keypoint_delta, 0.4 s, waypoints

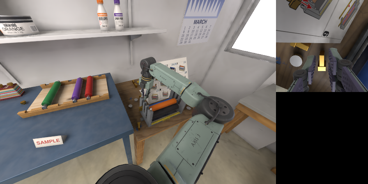R 49 454 509, -3 100 3, 75 5 -66, 22. Base. Head -15 39. Camera 1355, 0 64 77, 100 0 0

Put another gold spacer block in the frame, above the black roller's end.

R498544502504500496498500503 B500500500
